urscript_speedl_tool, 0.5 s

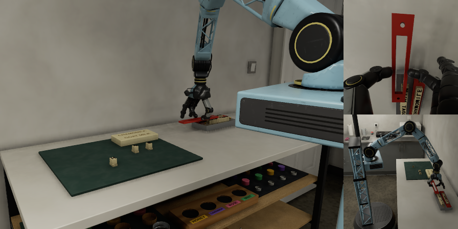R 146 319 1382, 1 100 0, -60 0 80, 34, tips 0 -31 158, 30 100 174, 0 26 160, -30 100 174. Base. Camera 395, 0 21 98, 100 -2 0

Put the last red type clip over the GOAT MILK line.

speedl(in_tool([-0.242, 0.036, 0.007, 0.00, 0.00, -0.03]), a=5)
rq_move(223)
set_thumb([0.000, 0.000, 0.000])
set_index([0.000, 0.000, 0.000])
set_middle([0.000, 0.000, 0.000])
set_ring([0.000, 0.000, 0.000])
set_base([0.000, 0.000, 0.000])
